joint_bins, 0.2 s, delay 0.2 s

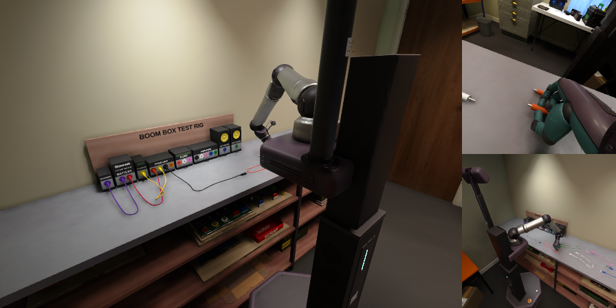R joints 31 78 14 65 137 -77 11, 459 -293 11, -2 -34 -94, -100 5 0, 0, tips 18 36 105, 19 56 107, 7 45 64, -10 42 58, -22 41 52. Torso joints 805. Base. Camera -315 594 515, 76 -53 -38, -58 -81 -3

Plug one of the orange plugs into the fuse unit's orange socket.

117 99 132 160 115 137 125 0 128 126 130 128 130 129 128 129 128 127 129 128 128 128 128 129 128 128 128
